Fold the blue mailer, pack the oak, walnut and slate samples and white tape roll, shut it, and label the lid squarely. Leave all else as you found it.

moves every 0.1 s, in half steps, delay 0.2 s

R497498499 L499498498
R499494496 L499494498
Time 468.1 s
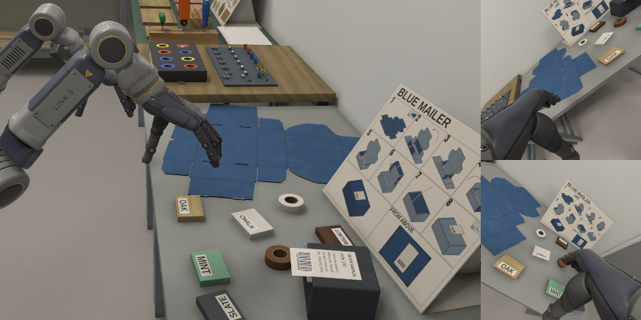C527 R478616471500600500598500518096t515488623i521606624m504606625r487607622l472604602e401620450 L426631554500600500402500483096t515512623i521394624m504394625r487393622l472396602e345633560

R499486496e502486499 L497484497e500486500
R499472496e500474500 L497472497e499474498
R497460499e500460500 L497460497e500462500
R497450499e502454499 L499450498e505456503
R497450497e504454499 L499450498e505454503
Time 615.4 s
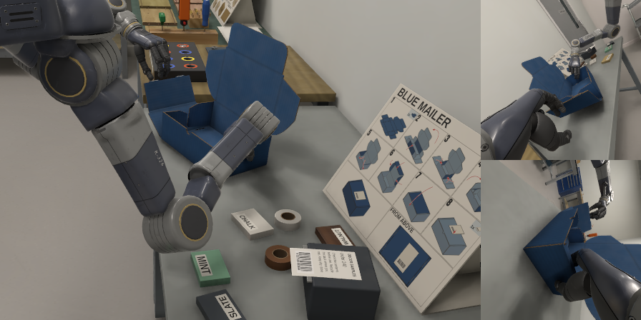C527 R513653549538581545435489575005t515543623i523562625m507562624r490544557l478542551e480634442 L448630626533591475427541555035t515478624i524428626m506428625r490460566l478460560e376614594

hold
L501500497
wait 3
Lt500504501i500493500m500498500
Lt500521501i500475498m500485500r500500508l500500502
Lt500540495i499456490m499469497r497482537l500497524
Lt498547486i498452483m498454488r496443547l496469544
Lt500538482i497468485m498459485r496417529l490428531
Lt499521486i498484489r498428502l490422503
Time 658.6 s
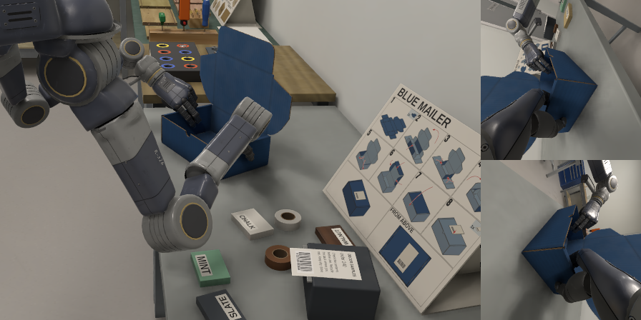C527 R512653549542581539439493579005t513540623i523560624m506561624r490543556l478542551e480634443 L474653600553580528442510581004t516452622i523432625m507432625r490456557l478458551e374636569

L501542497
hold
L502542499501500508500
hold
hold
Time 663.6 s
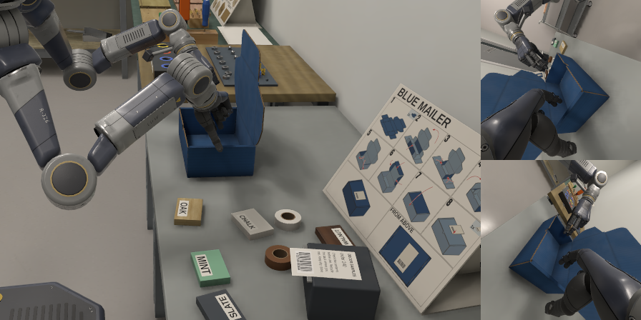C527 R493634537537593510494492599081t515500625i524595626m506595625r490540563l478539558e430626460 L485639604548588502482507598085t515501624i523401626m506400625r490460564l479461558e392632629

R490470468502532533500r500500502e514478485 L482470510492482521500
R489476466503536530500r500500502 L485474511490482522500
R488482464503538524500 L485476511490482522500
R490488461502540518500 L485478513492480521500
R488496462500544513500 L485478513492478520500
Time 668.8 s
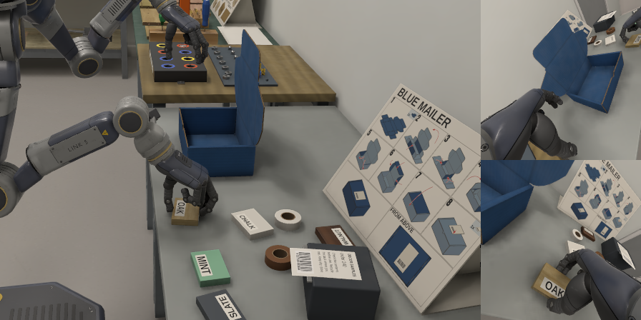C527 R481659497500600500600500501052t515509625i524575626m506575625r491540566l479539559e388646482 L467616623508600496410509542082t515502624i523405626m506405625r490460566l479461559e393626638

Rr500500497l501500498
Rt502524496l501501498
Rm500488497r499500497l501501498
hold
R497494499t502525496r500501497l500500498
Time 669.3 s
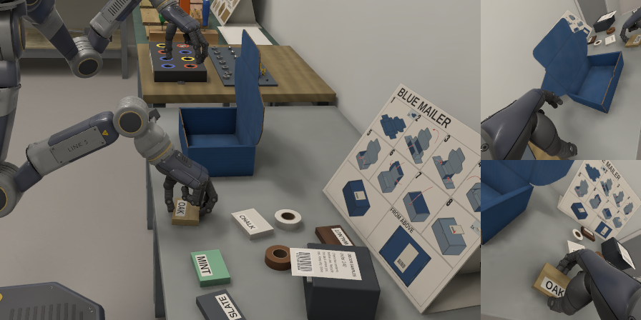C527 R481659497500600500600500501050t515510624i524574625m506574625r491540561l479540555e388646482 L467616623508600496410509542082t515502624i523405626m506405625r490460566l479461559e393626638

R497474499
R497450499r500501498l500500498
R499428503
R500416513
R503412541r499501499l500501499
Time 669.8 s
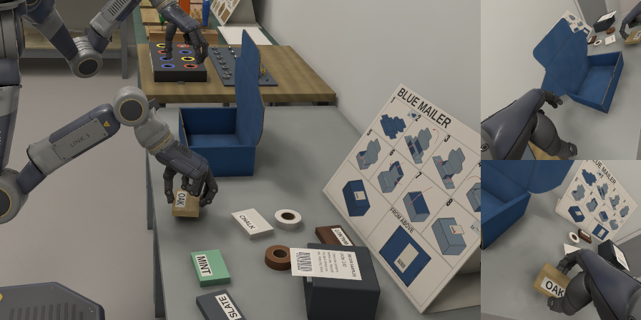C527 R481652497500600500600500501050t515510624i524574625m506574625r490541557l479540552e393644475 L467616623508600496410509542082t515502624i523405626m506405625r490460566l479461559e393626638

R505416568
R506434592500498500500e630446494
R507454609500496500500t503525497r500502499e619450523
R508476617500494500500e599460548
R507490622500492500500e578468561
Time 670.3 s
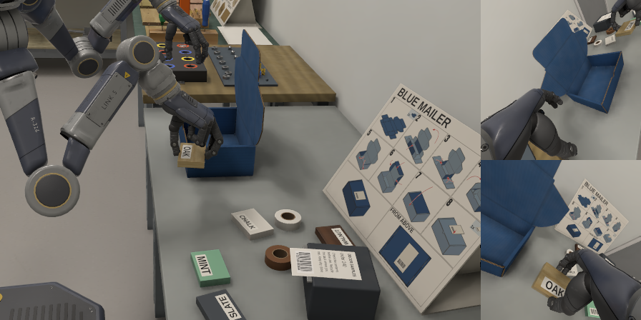C527 R482632511500600500600500501050t515510624i524574625m506574625r490542556l478541551e422633462 L468616623508600496410508542082t515502624i523405626m506405625r490460566l479461559e393626638

R507498622500492500500e566470569
R509500619500492500500e557470574
R509500619502490499500e548470577
R509498621502490499500e541466581
R507498622502492499500e535464583
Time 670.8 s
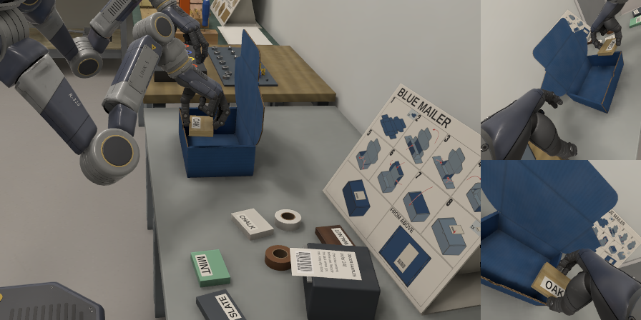C527 R486630546500600499600500508050t516510624i524574625m506574625r490543556l478541551e444623479 L467616623508600496410508542082t515502624i523405626m506405625r490460566l479461559e393626638

R506502618502492499500e527466584
R507514609502492499500e514474575
R507530594501494497500e502484565
R505554561501496497500e491502537
R502574531t501525496
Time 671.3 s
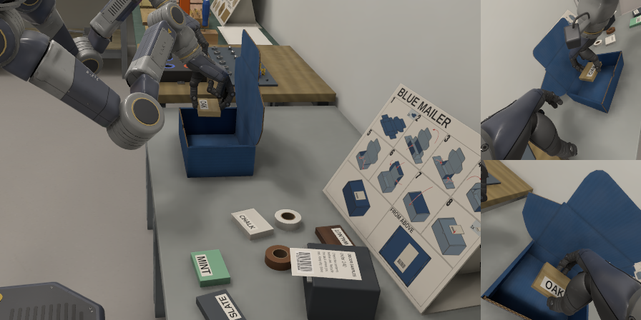C527 R488631576499600499599501515050t516510624i524574625m506574625r490543556l478541551e452614502 L467616623508600496410508542082t515502624i523405626m506405625r490460566l479461559e393626638

R501584508502498499500
R499584498
R501566496
R499548496
R499534496
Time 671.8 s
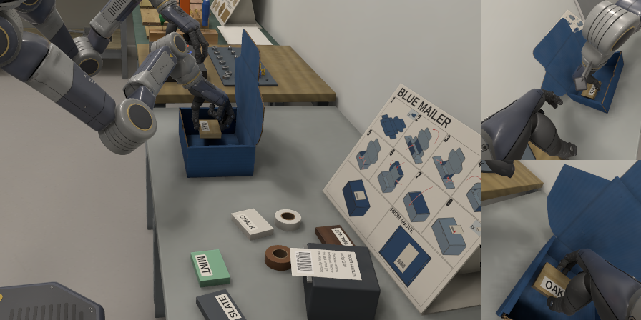C527 R489652585500600500599500517050t516510624i524574625m506574625r490543556l478541551e448619505 L467616623508600496410509542082t515502624i523405626m506405625r490460566l479461559e393626638

R499524498
R499512498
R497502499
hold
hold
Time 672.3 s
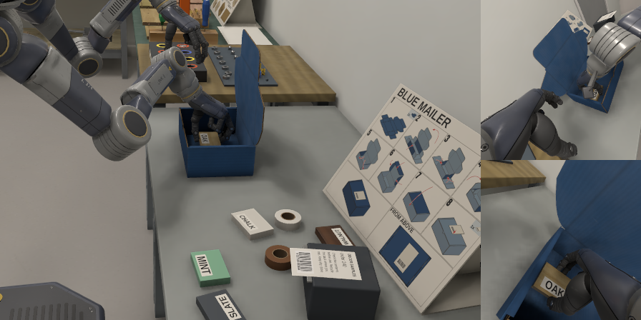C527 R489659585500600500599500517050t516510624i524574625m506574625r490543556l478541551e445622504 L467616623508600496410509542082t515502624i523405626m506405625r490460566l479461559e393626638

Rt500513499i499493499m500494499
Rt501500500i500499500m500499500
Rt500499500i500502500m500501500
Rt500498500i500503500m500503500
Rt500497500i500504500m500504500
Rt500493500i500511500m500511500r500499502l500499502
Rt500487500i500518500m500518500r500496504l501497503
Rt499492500r500499505l500498505
Rt499498500r500499503l500499503
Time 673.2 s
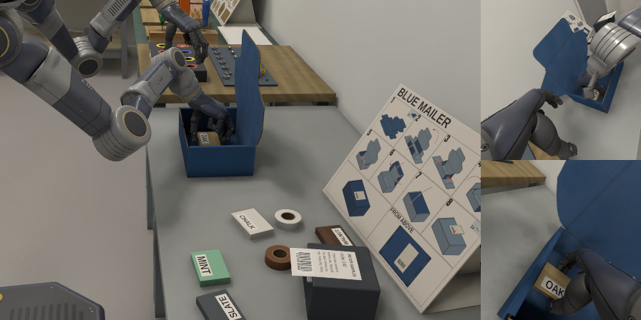C527 R489659585500600500599500517058t516506624i524578626m507578625r490543556l478541551e445622504 L467616623508600496410509542082t515502624i523405626m506405625r490460566l479461559e393626638

Rr500501505l500500502
Rl501500502
hold
R499484498r500500502l501500502e511490501
R499456498l500500502e518480503
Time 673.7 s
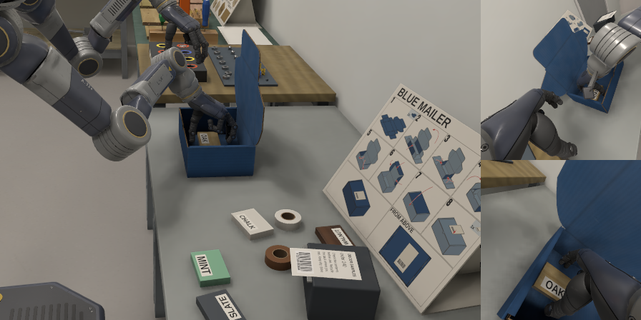C527 R489659585500600500599500517082t515498625i524595626m507595625r490541563l478539556e445622504 L467616623508600496410509542082t515502624i523405626m506405625r490460566l479461559e393626638

R499426498r500499501
R497404497r500499501
R498396488
R501398470500498500500
R503424438500496500500e520480464
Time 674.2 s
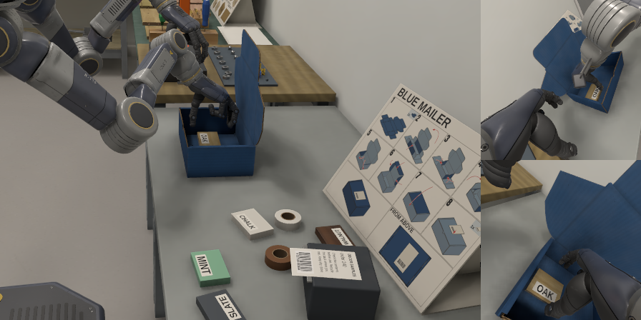C527 R489645585500600500599500517082t515498625i524595626m507595625r490541566l478539559e449617506 L467616623508600496410509542082t515502624i523405626m506405625r490460566l479461559e393626638

R506460400498496501500e505506425
R509486376500496500500e489528405
R508498367501494502500e474536399
R507500370501494502500e463534403
R507498372498494501500e456528409
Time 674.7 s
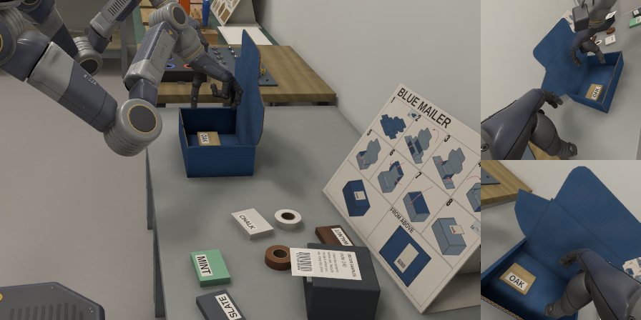C527 R490628565501600500598499520082t515498625i524595626m507595625r490540566l478539559e451616492 L467616623508600496410509542082t515502624i523405626m506405625r490460566l479461559e393626638

R507498372498494501500e450526415
R507500372498494501500e444524423
R507500372500494500500e440522431
R507498372500494500500e439518440
R507498372500494500500e441512447
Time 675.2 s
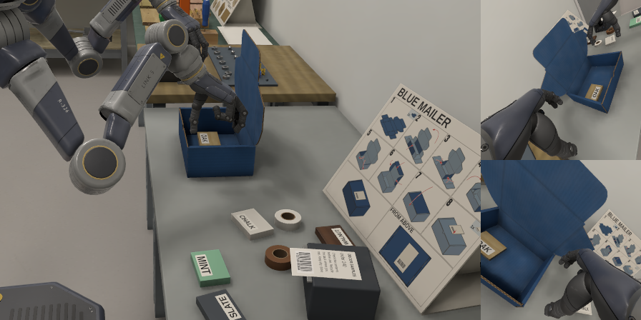C527 R493628530500600500597500526082t515498625i524595626m507595625r490540566l478539559e438624468 L467616623508600496410509542082t515502624i523405626m506405625r490460566l479461559e393626638

R509498371498494501500e446508454
R509500371498494501500e449504460
R507500372e457498463
R507498372500496500500e462494466
R507500372500494500500e471490467
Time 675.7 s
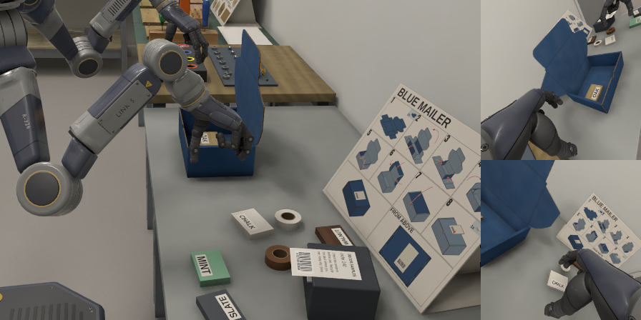C527 R495628495500600500595500532082t515498625i524595626m507595625r490540566l478539559e422628454 L467616623508600496410509542082t515502624i523405626m506405625r490460566l479461559e393626638

R508506374497494499500e475488468
R506514374497494499500e478486471
R507522376500494500500
R507532378500494500500
R508538380500494500500
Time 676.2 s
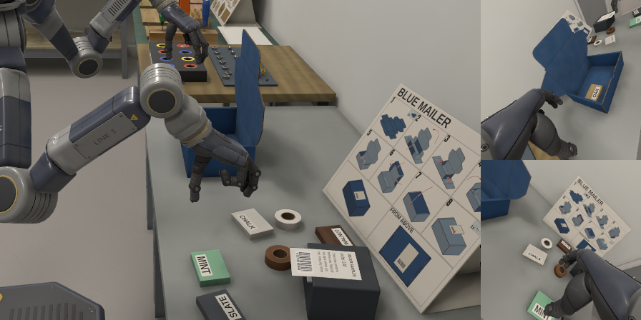C527 R497630461500600500593500536082t515498625i524595626m507595625r490540566l478539559e413625445 L467616623508600496410508542082t515502624i523405626m506405625r490460566l479461559e393626638

R506538381497494499500
R504534396497496499500
R502526420498496501500e506474479
R501514451e505480484
R500504479
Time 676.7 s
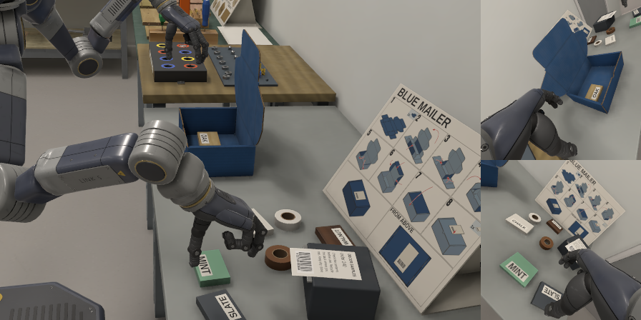C527 R500640429500600500591500541082t515498625i524595626m507595625r490540566l478539559e412620440 L468616622508600496410508542082t515502624i523405626m506405625r490460566l479461559e393626638

R499500498499500498500
hold
hold
hold
hold
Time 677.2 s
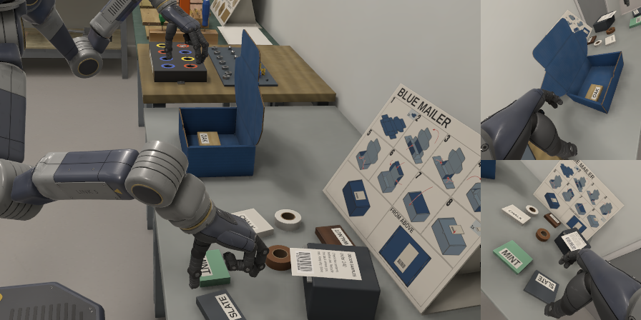C527 R500642422500600500591500542082t515498625i524595626m507595625r490540566l478539559e413618438 L468616623508600496410508542082t515502624i523405626m506405625r490460566l479461559e393626638

hold
R497498503
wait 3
R499520503500498500500t500504500i500496500m500495500
R499544503
R499556503500498500500t500504500i500496500m500495500
